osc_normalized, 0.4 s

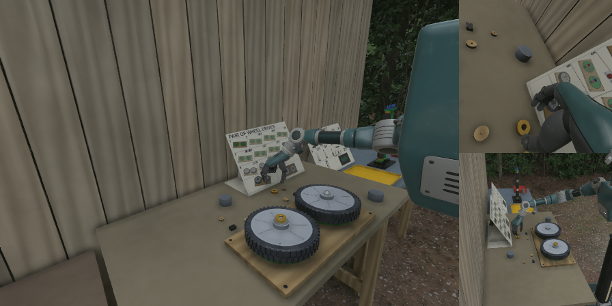R 646 -256 65, 0 1 -100, 70 71 1, 50, tips 15 14 124, 24 79 125, 6 79 125, -10 41 65, -21 40 59. Base. Camera 23 437 501, 77 -56 -31, -60 -80 -5

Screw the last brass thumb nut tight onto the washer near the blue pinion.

[0.020, -0.022, -0.093, 0.000, 0.000, 0.000, -0.04, 0.000, 0.000, 0.000, 0.000, 0.000, 0.000, 0.000, 0.000, 0.000, 0.000, 0.000, 0.000, 0.000, 0.000, 0.000, 0.000, 0.000, 0.000]
